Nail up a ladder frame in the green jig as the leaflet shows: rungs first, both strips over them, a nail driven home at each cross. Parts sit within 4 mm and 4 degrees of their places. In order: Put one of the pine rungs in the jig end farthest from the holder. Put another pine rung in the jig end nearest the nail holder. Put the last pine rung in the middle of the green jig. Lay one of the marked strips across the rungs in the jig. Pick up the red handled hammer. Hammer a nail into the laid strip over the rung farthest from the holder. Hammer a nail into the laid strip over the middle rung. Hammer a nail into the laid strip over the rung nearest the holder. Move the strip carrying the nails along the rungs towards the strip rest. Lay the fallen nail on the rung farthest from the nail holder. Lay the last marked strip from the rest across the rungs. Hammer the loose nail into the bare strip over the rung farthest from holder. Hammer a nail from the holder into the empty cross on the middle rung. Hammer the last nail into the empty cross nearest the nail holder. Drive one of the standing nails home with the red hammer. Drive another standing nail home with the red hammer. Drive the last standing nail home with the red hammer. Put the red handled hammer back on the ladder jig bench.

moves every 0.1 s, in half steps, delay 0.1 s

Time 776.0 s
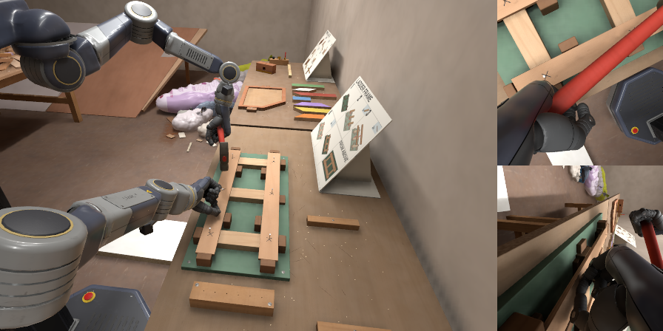C533 R484635400572567519475500597000t517539605i520550607m506544568r490542560l478541555e447563297 L466617463425562477435425512000t535435602i521458563m506460564r490463560l478466557e418532489

L486556506517498500500e514514497
L528344468443506501500e466478512
Rt501501500 L514402486470504499500m499500498e480482506
L476616519541498495500e529520489
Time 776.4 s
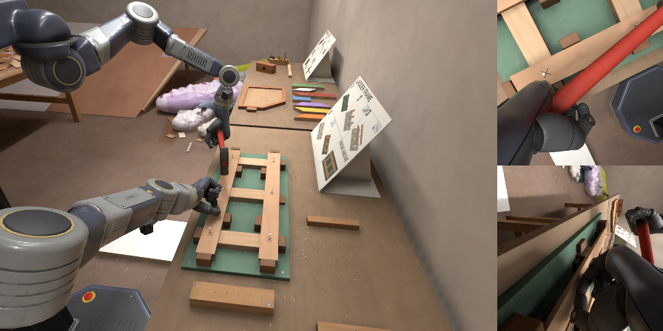C533 R484635400572567519475500597000t517539605i520550606m506544568r490542560l478541555e447563297 L467616463425561477435425512000t535435602i521458563m506460564r490463560l478466557e419533489

L474624519541496498500e531526491
L515416481469504501500e482492507
L525350477449506501500i500498498m500499499e468476511
Rt501504498i500499500m500500501 L494522503510500496500e506500497
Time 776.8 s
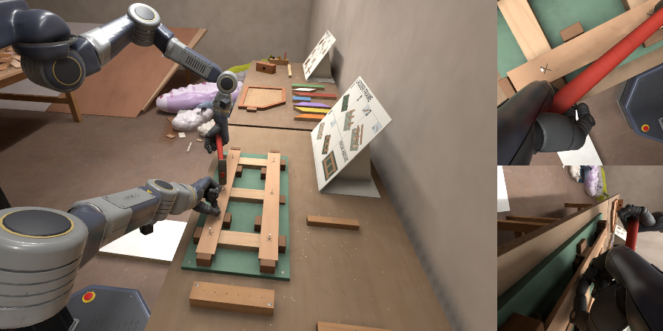C533 R484635400572567519475500597000t517538606i520550606m506544568r490542560l478541555e446563297 L466620463424562479435424509000t535435602i521458564m505460564r490463560l478466557e420534488

Rt501507497i501496498m500500499r500500499l500500499 L468666528558494494500e546532483
Rm500500497r500501497l500501498 L486560506518500498500e517512494
Ri500495498 L518392478460504501500r499493493e471480511
Rm500500497r500501497l500501498 L529324470442506503500e466482512
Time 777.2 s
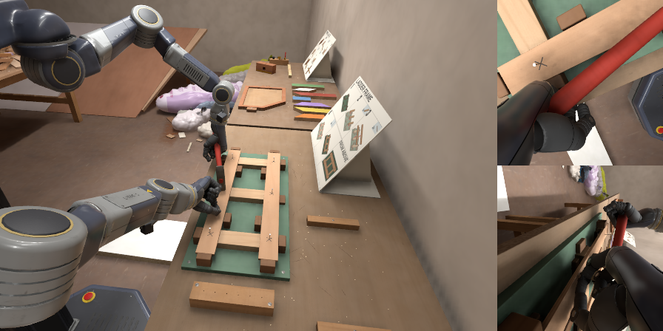C533 R485635400572567519475499597000t517540605i521550606m506544566r490542558l478541553e447563297 L463631466425565485435424500000t535435602i521457564m505460564r490463560l478466558e422535488

Rt501506498i500495498m500501498l500500498 L511420483473504499500l499493490e479514513
Rm500501498 L483582515527498498500m501499498e507532504
Rt501503499i500498499m500501498r499501498l500501498 L468680530561492497500i500499497e538538489
Rt501501499i500499500m500500501r500500501l501500500 L486580512528496497500e520516494
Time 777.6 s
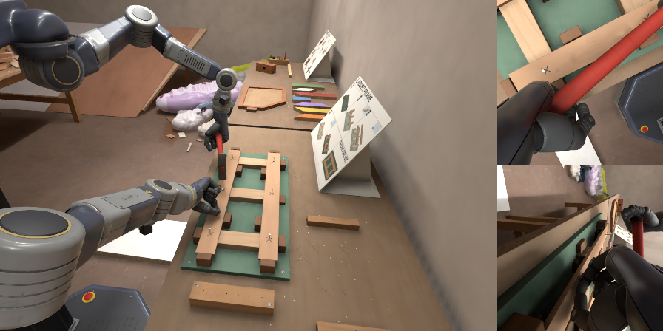C533 R484635400572567518476500597000t517540606i520550607m506545563r490543556l478541551e447563297 L463629465425564485435424500000t535435602i521457564m506460564r490463560l478466557e418535489

Rm500499503r500499502l501499502 L521376475455504501500i500499497e473486511
Rm500499504r500499503l501499503 L522354474452506501500m500499499r499493493e472478509
Rt500501499i500500501m500499503r500499503l501499503 L490550504518500495500e513508495
L472640523547496498500e534522488
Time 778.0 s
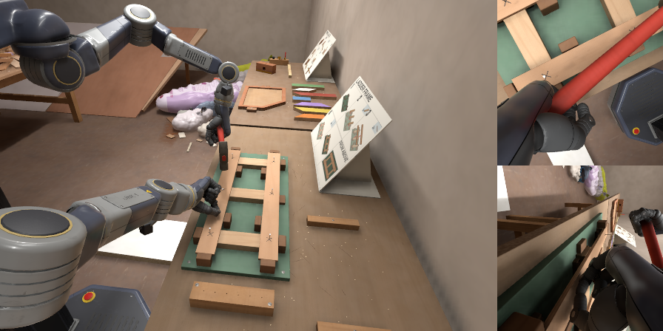C533 R484635400572567518476500597000t517539606i520551607m506544566r490542558l478541553e447563297 L465620464425563479435425508000t535435602i520458564m506460564r490463560l478466557e417534490

Ri500499499m500500501 L505462491484502502500e493494502
Rm500500501 L532310467434506503500m499499499l500493490e468476511
Ri500500501 L523348470448506500500m499499498
L504444487479504499500
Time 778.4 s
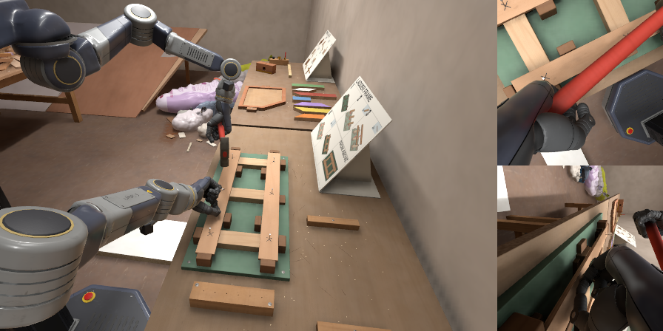C533 R485635400572567518475500597000t517539605i520550606m506544568r490542560l479540554e447563297 L467611461424559473436426518000t535435602i520458564m505460564r490463560l478466557e417534490

hold
hold
hold
Li500500496
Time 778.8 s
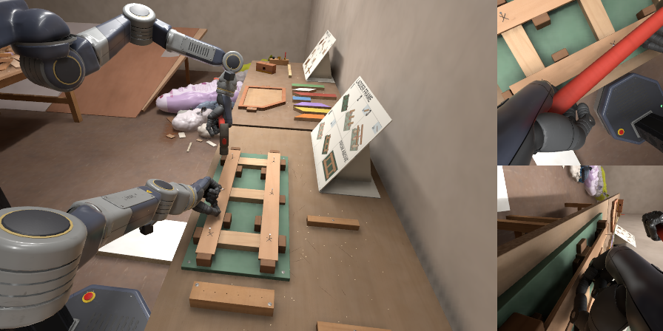C533 R485635400572567519475500597000t517539605i520550606m506544568r490542560l479540554e446563297 L467608461423557472437426521000t535435602i520458564m505460564r490463560l478466557e417534490

L490544507514498497500
L470664532559492496500e520518494
L463684536566492494500m500499497e534522488
L497486497494500497500i500499496r500493492e492496503
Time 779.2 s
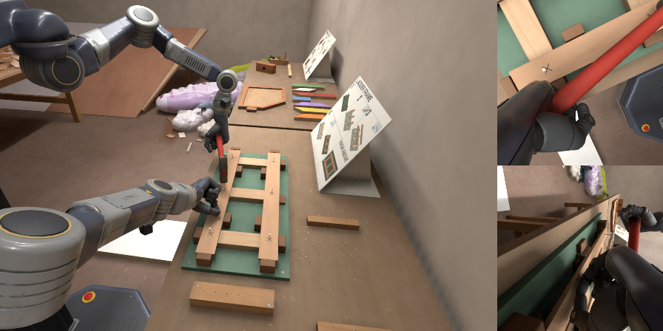C533 R484635400572567519476500597000t517539605i520550606m506544568r490542560l479540554e446563297 L463631466424563486436423498000t535435602i521458564m505460564r490463560l478466557e419535489

L523342473445506500500e466478512
L501484499497502497500e496498502
L471654528552496495500e536528488
L490534504508500500500e504506498
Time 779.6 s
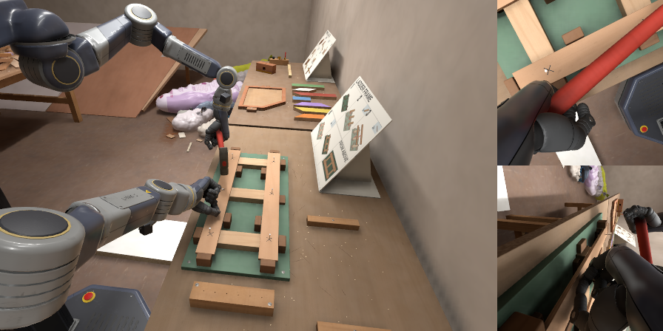C533 R484635400572567518476500597000t517539605i520551607m506544568r490542560l479540554e446563297 L463628466425564485435424500000t535435602i520459563m505460564r491463560l478466557e418534489

L528340468443504501500i501498498m501499498e468476511
L507440490483502498500m501499498e487490505
L471644525551496493500i500498497l500493491e532526489
L483574512523498499500r499493493e515514495
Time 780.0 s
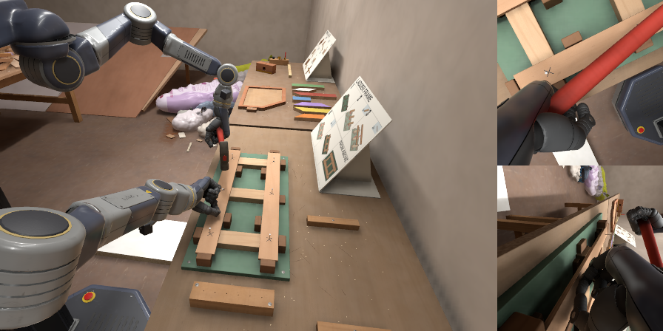C533 R484635400572567519476500597000t517539605i520551607m506544568r490542560l479540554e446563297 L464626465425564483435424502000t535435602i521458563m506460564r491463560l478466557e418533489

Rt501502500 L526354470446506501500e472480509
L514404486470504499500e480484506
L475620520544498495500i500499497m499499498e529520489
L476610519534496499500e522522494
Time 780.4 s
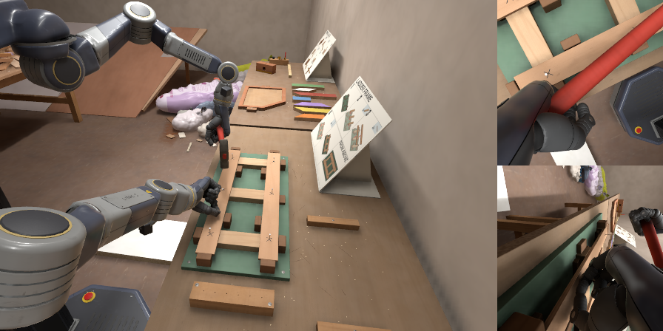C533 R484635400572567518476500597000t517539606i520551607m506544568r490542560l479540554e447563297 L464623465425564482435424504000t535435602i521458563m506460564r490463560l478466558e417533489

L519388477458504501500e475486509
Rt500503499i500499500r500500501l500500501 L521374481459504500500r499493493e472480509
Rt501506498i500496499m500500499r500500499l500500499 L486576512528498494500e521512492
Rt501507497i501495498m500501498r500501498l500501498 L472636523544496498500e532524489
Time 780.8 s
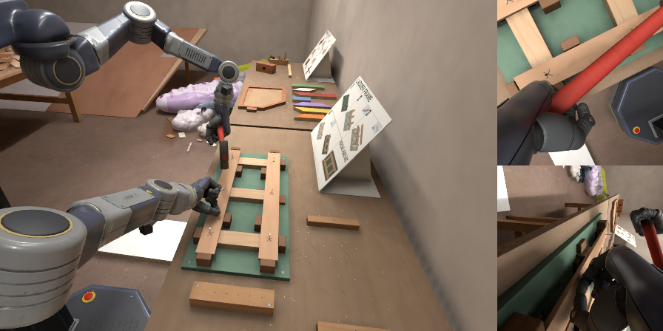C533 R484635400572567518476500597000t517539606i520551607m506544568r490542560l479540555e447563297 L465621465425563480435424506000t535435602i521458564m505460564r490463560l478466558e417533489

Rm500500497 L507446487477504501500e486496506
Rm500500497r500501497l500501498 L523344473448506503500m500499499e468478511
Rm500501497 L499502499503500497500r499493492l499493490e501498499
Rm500501498 L469660526556494496500e542528485
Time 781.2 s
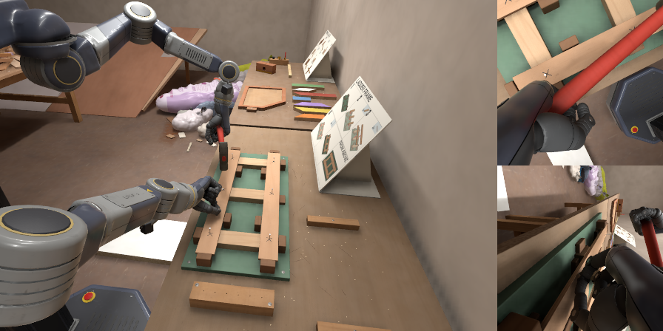C533 R485634400572567519476499597000t517540606i521550607m506544564r490543557l478541552e447563297 L466617464425562477435425510000t535435602i521458564m505460564r490463560l478466558e417533489

Rl500500499 L490534502510500501500e508506497
Rt501503498i499497499m500500499r499501498l500501499 L528336468442506500500i500499497e466478512
Rt501501499i499500500m500500501r499500500l501500500 L512420487474504498500e480486506
Ri499500500m500499503r500499502l501499502 L474636525548496496500l500493490e534522488
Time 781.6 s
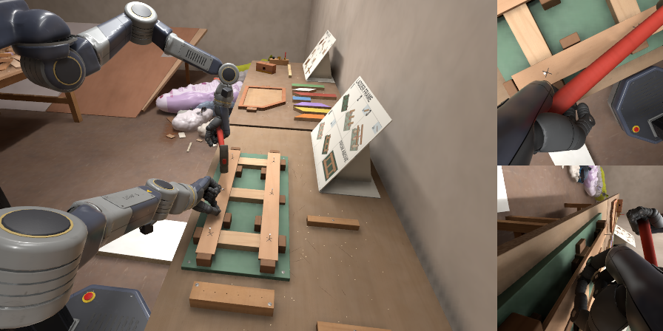C533 R484635400572567519475499597000t517540606i521550607m506545562r490543556l478542551e447563297 L466615463425562476435425511000t535435602i521458564m505460564r490463560l478466557e418533489

Rm500499504r500499503l501499503 L478612517537496499500e527522492
Rt500501499m500499503r500499503 L519394477460506501500e475486509
Ri500500501m500500502l500499502 L530302465432508502500i501499497m501499498e468474511
L518372473455506498500
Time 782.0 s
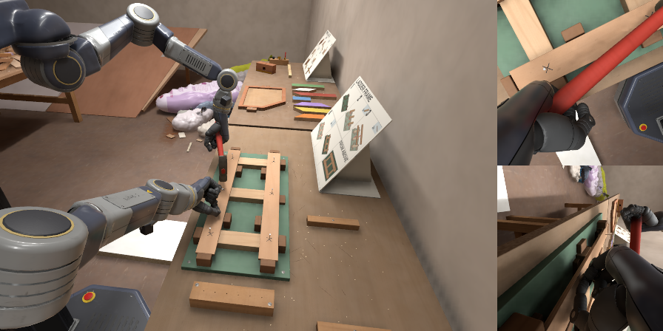C533 R485635400572567519475500597000t517539605i520550606m506544567r490542559l479541554e446563297 L466617463424561477436424511000t535435602i521458564m505460564r490463560l478466557e419534489

Rm500500501 L503462491484502499500
Rr500500501
hold
Li500500496m500499498
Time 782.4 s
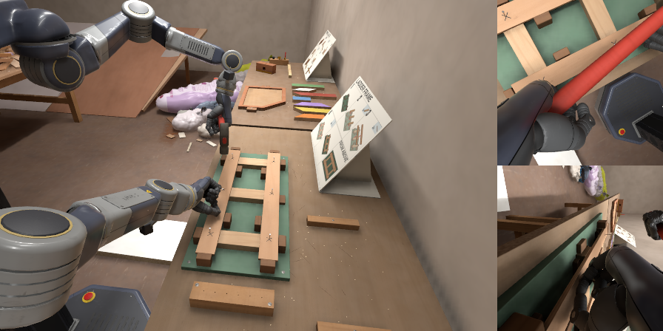C533 R484635400572567519475500597000t517539605i520550606m506544568r490542560l478540555e446563297 L467608461423558472436425520000t535435602i521458564m506460564r490463560l478466557e417532489

hold
L486568509521498498500m499499498
L467696526565494496500i499500496e535530489
L472662518552496495500i499499496e538524486
